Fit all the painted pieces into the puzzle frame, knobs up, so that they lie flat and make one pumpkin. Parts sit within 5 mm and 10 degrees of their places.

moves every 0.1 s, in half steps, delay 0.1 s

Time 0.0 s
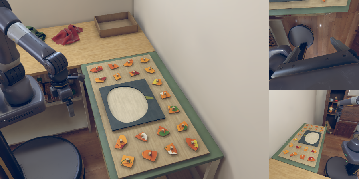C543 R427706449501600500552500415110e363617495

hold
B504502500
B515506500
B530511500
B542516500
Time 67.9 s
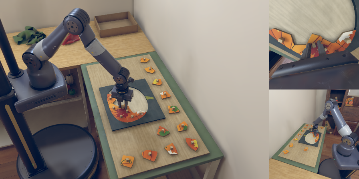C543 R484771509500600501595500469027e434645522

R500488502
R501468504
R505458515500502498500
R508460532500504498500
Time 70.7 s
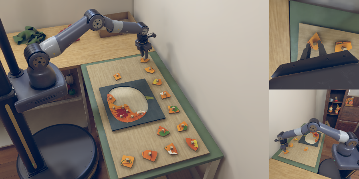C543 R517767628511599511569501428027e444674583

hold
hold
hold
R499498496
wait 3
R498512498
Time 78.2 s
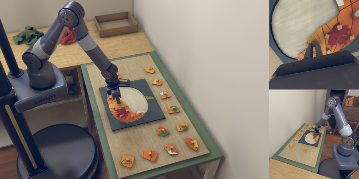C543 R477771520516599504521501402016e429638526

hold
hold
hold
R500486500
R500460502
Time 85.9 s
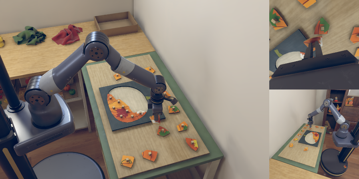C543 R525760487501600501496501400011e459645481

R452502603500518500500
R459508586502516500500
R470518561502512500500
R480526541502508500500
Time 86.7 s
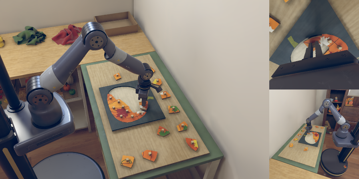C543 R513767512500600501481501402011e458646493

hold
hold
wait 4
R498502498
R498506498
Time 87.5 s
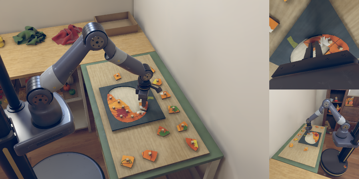C543 R513767512500600501481501402011e458647493

R498508498
R498508498498500498500
R500508498
R502508498
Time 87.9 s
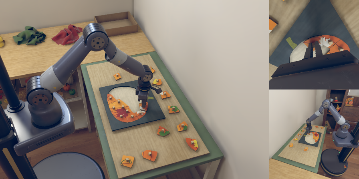C543 R513769512501600501481501402011e458647493

R502506498
R500504500
hold
hold
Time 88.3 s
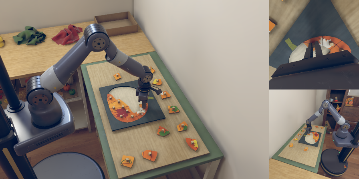C543 R513771512501600500481501402011e459648494

R500500498
hold
hold
R500500498500500500516
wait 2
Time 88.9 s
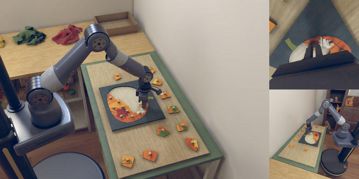C543 R513771512501600501481501402015e459649494

hold
hold
hold
R498488500
R498468498
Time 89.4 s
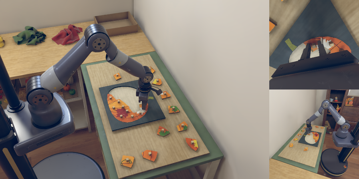C543 R513770512501600500481501402027e459648494

R506458489500498498500
R519462477501496496500
R536474460499492496500
R554486443499490494500
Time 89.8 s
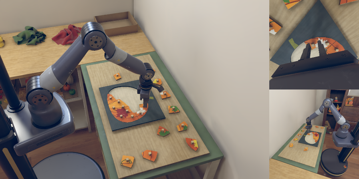C543 R516763508503600501483501401027e457645491

R567496427500488492500
R577500419498484489500
R580500413498484489500
R580498413500484490500
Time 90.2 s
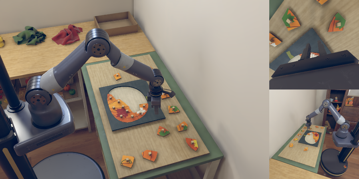C543 R534762490510600500495501400027e463650481

R580498413500484490500
R579498415500484490500
R579498415500484490500
R579500415500486490500
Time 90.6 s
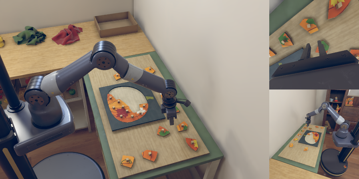C543 R552762472516599502507501400027e470659471

R577500417500486490500
R572498422500486490500
R562504432500488490500
R549514448501490492500
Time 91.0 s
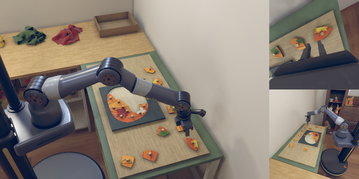C543 R566762457522597504516500401027e475670464

R531520467501494494500
R516520481
R505512495500498498500
R500504498
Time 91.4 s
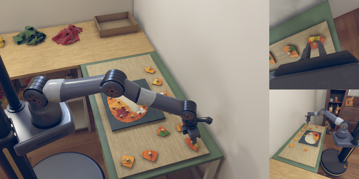C543 R572767450525597506521501402027e478683458

hold
hold
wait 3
R498496502
hold
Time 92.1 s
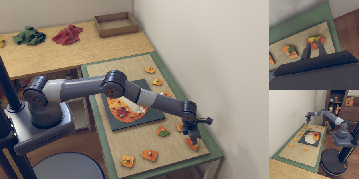C543 R572767450525597506521501402027e478683458

hold
hold
R498510502
R498520502
R498522502
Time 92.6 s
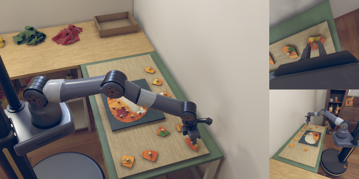C543 R572769450525597506521501402027e479684458

R498514500
R498508500
hold
hold
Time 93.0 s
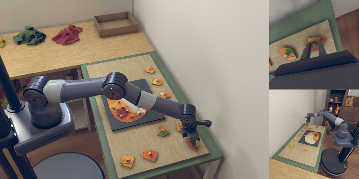C543 R572772450525597506521501402027e479685458

hold
R498496502500500500473
hold
hold
R498498500
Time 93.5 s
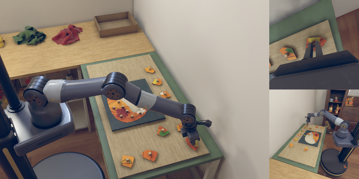C543 R572772451525597506521501402011e479685458

hold
hold
R496484501
R493458503500502500500
R486440512500504500500
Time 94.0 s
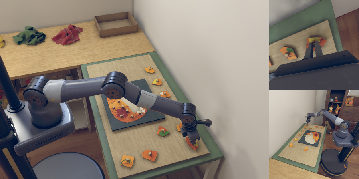C543 R572768451525597506520501402011e478682459

R473444525500508500500
R453462544500516500500
R433480561500522500500
R419492574500526500500
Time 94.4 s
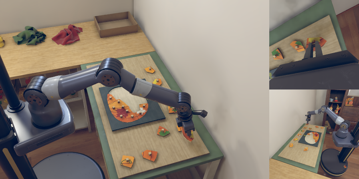C543 R563760459525597503509501400011e472665464

R409496582500528500500
R407498584500530502500
R407500584500530502500
R407500584500530502500
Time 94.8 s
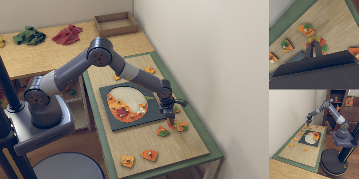C543 R543760478525597497487501401011e463649476

R407498584500530500500
R406498586502532500500
R407500584502532502500
R409500582500530502500
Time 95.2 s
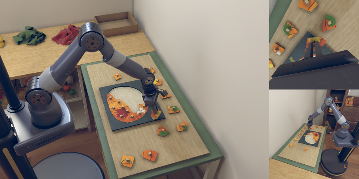C543 R526760494524597493468501405011e456642484

R409500584500532500500
R409498584502532500500
R407500584502532500500
R409498582500530500500
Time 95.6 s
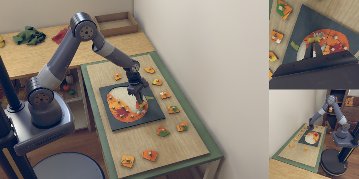C543 R503760514521597487444501417011e444636499

R409500584500530502500
R411498585502532502500
R411500583502532500500
R416502576502528500500
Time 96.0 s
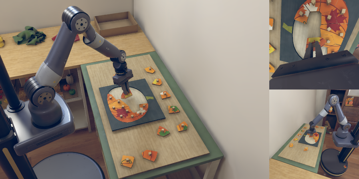C543 R484760533517597482427501432011e435635510

R426504565502524500500
R443512552500520500500
R461524535500514502500
R478530520502508502500
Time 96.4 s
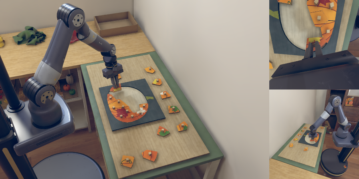C543 R471763545514597480418500443011e430637519

R490526508502504500500
R498516502
R498506500
hold
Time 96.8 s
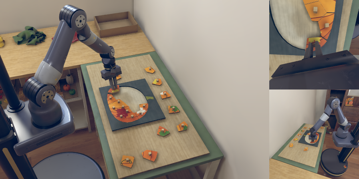C543 R469767546514597480417500445011e431640521

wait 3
R501500496
R503500494
hold
hold
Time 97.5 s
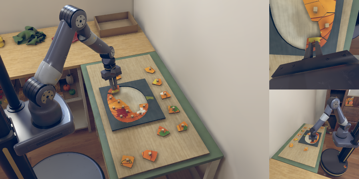C543 R469767546514597480417500445011e432640521

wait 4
R498500498500498500500
R498502498500494500500
R500504498
R500508500
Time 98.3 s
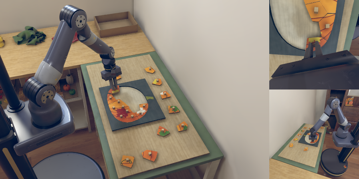C543 R469768546514597480418500442011e432640521

R498510500
R494508501
R494506499
R498504500
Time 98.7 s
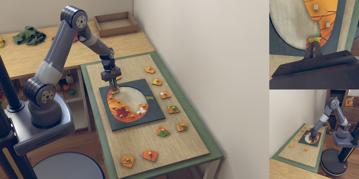C543 R469770546514597480418500442011e432641522

R498502500500500500500
hold
hold
R498502500500500500516
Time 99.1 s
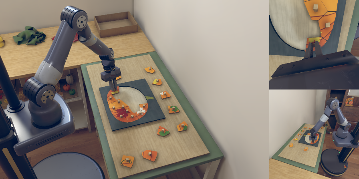C543 R469770546515597480418501442011e432641523

hold
hold
R500498498
hold
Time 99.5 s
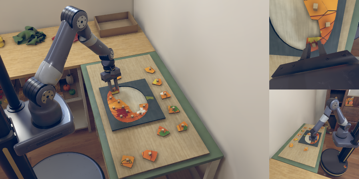C543 R469770546515597480418500442027e432641523

hold
R500488498
R502470498
R513462496502502500500
R532466494504506501500
